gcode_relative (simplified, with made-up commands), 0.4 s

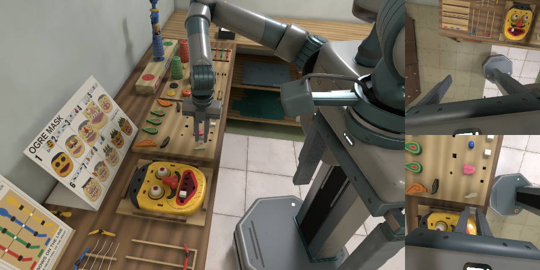R 476 -120 99, 0 -1 -100, -97 25 0, 21. L 377 435 468, 0 0 -100, 0 -100 0, 128. Base. Camera 564 604 795, -9 -73 -68, -99 11 2

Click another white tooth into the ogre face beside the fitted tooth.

T1 G91 G1 X41.0 Y88.2 Z-0.3 A0.0 B0.0 C0.0 S11.1
T2 G91 G1 X-0.2 Y0.3 Z0.0
